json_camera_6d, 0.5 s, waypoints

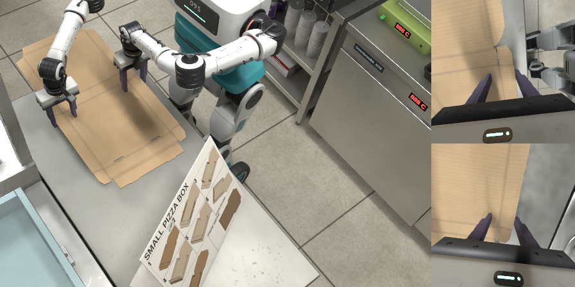R -519 -87 1821, -9 53 84, -79 47 -38, 64. L -296 -218 1931, -11 55 83, 79 -45 41, 67. Base. Camera 2417, 10 -53 -84
{"right": {"position": [-0.519, -0.087, 1.821], "rotation": [0.601, 0.704, -0.378, -0.794, 0.474, -0.380], "gripper": 0.064}, "left": {"position": [-0.296, -0.218, 1.931], "rotation": [-0.599, -0.704, 0.382, 0.793, -0.455, 0.405], "gripper": 0.067}, "base": [0.000, 0.000, 0.000]}

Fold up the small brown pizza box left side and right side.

{"right": {"position": [-0.500, -0.104, 1.820], "rotation": [0.606, 0.701, -0.376, -0.781, 0.434, -0.450], "gripper": 0.065}, "left": {"position": [-0.313, -0.217, 1.906], "rotation": [-0.603, -0.703, 0.378, 0.797, -0.503, 0.335], "gripper": 0.065}, "base": [-0.001, 0.000, 0.000]}
